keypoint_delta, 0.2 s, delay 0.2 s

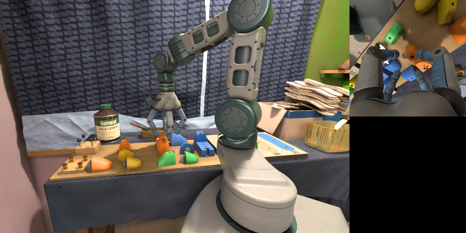R -29 220 607, 1 100 0, -20 0 98, 63, tips 0 -41 157, 41 0 157, 0 41 158, -41 0 157. Base. Camera 324, 0 25 97, 100 -1 0

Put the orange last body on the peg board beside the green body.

R486510500495500503501499495t500500500i500500500m500500500r500500500 B500500500
